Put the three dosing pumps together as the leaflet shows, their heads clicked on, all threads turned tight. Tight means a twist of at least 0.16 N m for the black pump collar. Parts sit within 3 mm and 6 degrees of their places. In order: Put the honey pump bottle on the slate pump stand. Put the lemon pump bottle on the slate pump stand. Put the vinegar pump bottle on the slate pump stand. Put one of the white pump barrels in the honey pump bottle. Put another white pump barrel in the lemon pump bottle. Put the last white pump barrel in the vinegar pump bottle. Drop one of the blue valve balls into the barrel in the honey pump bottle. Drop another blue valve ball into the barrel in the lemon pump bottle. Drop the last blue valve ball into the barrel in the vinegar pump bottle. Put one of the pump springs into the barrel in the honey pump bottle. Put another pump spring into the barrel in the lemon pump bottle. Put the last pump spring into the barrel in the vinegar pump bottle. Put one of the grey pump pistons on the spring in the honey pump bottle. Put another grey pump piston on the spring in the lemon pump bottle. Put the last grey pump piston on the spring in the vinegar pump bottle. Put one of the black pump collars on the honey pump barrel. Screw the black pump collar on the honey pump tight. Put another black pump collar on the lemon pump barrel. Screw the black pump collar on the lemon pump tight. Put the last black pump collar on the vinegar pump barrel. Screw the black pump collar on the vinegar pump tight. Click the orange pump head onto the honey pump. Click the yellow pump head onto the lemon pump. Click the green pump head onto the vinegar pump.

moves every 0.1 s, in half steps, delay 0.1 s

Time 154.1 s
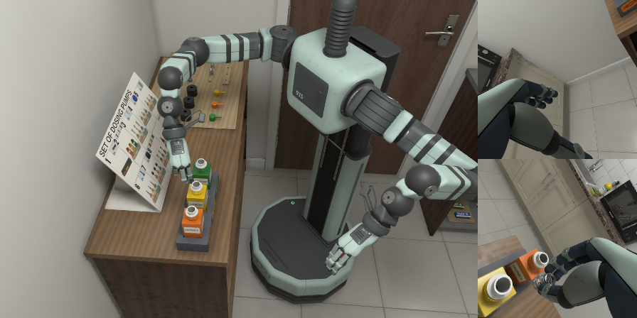C546 R462708428500600500522500403013t513525604i520550605m505551605r492535549e466660516 L564716370500600501587500549081t513510603i518411604m503411605r489410602e645681400

R514520434498494501500t501509498i499496499m500496499r500500501
R509526465498496501500t501510497r500501498
R503524492t501507498
R502516504t501504499i500497499m500498499
Rt500503499i500498499
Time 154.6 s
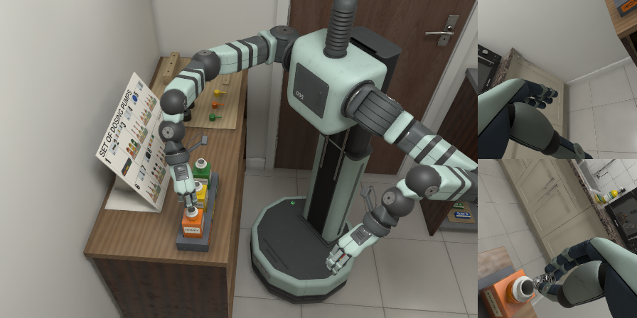C546 R465713412500600500528500404012t513527604i520550605m505551605r492535549e474661499 L564716370500600501587500549081t513510603i518411604m503411605r489410602e645682399

Rt500502499r500499501
Rm500499499r500499502
Rt500506499m500498499
Rt501510497i499496499m500496498
R501498506t501511497i499495499m500495498r500501498
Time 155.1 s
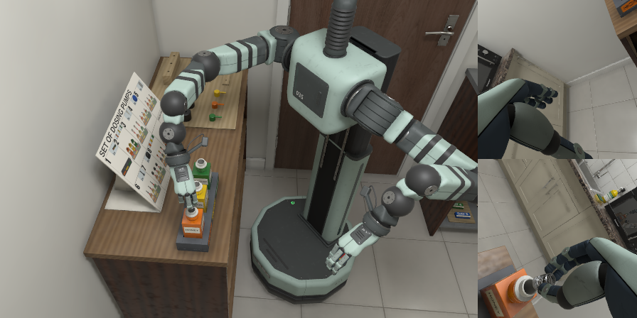C546 R465714413500600500528500404013t513525604i520550605m505551605r492535550e474661499 L564716370500600501587500549081t513510603i518411604m503411605r489410602e645682399

R501498508
Ri499494498
Rt501509498i499495498r500501498
R502498504t501508498
Rt501507498i499496499m500496499
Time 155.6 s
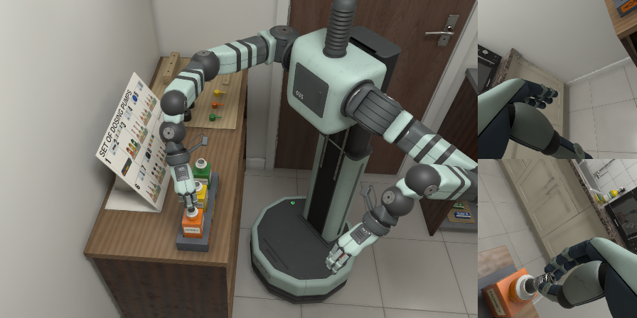C546 R465714413500600500528500404012t513526604i520550605m505551605r492536548e474661500 L564716371500600501587500549081t513510603i518411604m503411605r489410602e645682399

R500502504t501507498i499497499m500497499
R501508506t501506498
R502516505t500505499r500500501
R502520504i499497499m500498499r500499501
R502520504t500506499m500497499
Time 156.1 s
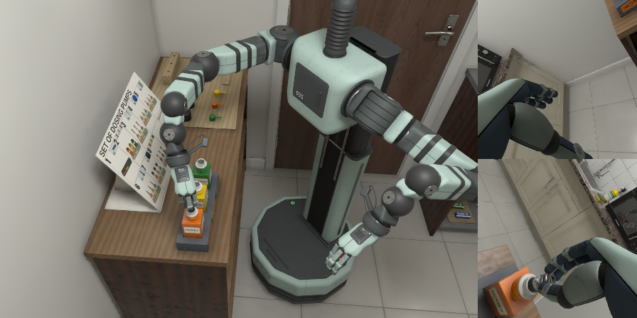C546 R465716413500600500528500404012t513526604i520550605m505551605r492536547e473663500 L564716370500600501587500549081t513510603i518411604m503411605r489410602e645682399

R502518504
R500512504
R500504504500500500500t501505499m500498499r500500501
Rt501504499i500498500
Rt501503499i500499500m500499499r500500502
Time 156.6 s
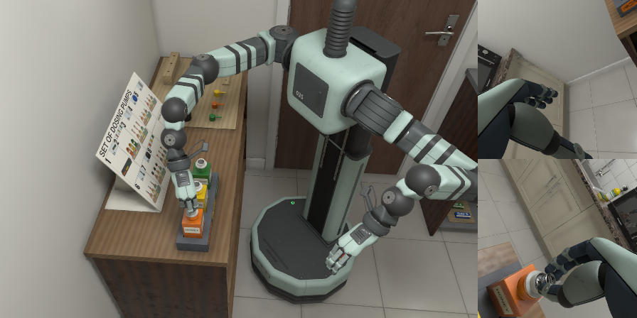C546 R465720414500600500528500404013t513526605i520550605m505551605r492535548e473665501 L564716370500600501587500549081t513510603i518411604m503411605r489410602e645682399

Rt500502500r500499502
R502500504t500501500m500499500r500499503
R502506504t500502500
R502510504t500502500i500499500r500500501
Rt500501500i500501500m500500499r500501499
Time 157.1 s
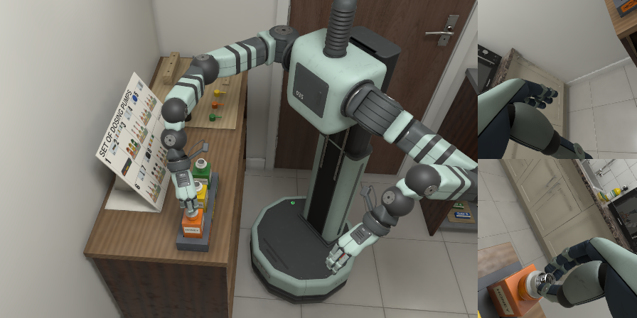C546 R465721414500600500528500404014t513525605i520550605m505551605r492534552e473665500 L564716370500600501587500549081t513510603i518411604m503411605r489410602e645682399

Rt500500499r500501498
Rt500499500i500501500m500501500
Ri500501500m500502500r500500499
Rt500498500i500502500m500502500
Rt500496500i500505500m500505500
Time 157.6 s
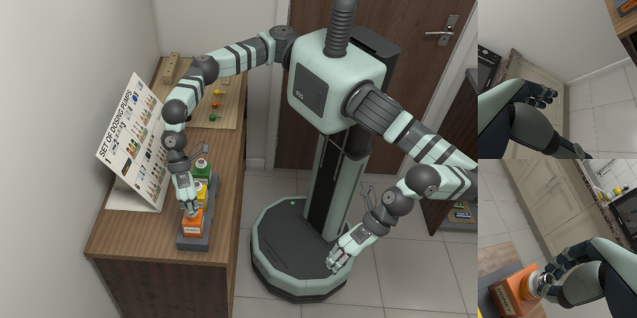C546 R465722414500600500528500404016t513524605i520552606m505552605r492535550e473666501 L564716370500600501587500549081t513510603i518411604m503411605r489410602e645682399

Rt500495500i500508500m500506501r500499503
Rr500499504
Rm500503500r500499504
Ri500501500r500499503
hold
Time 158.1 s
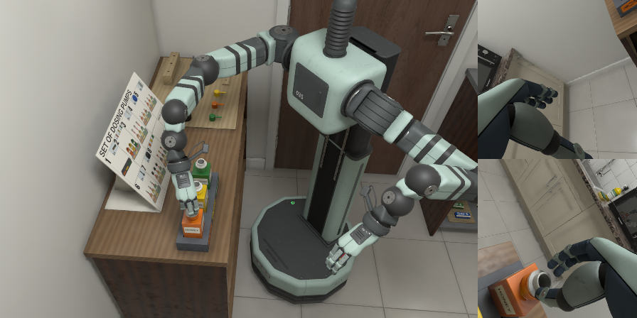C546 R465722414500600500528500404028t513519605i520560606m505559606r492534553e473666501 L564716370500600501587500549081t513510603i518411604m503411605r489410602e645682399

R502494504r500500501
R502480504
R498470516
R496466539500502500500
R493470567500504500500e467504563
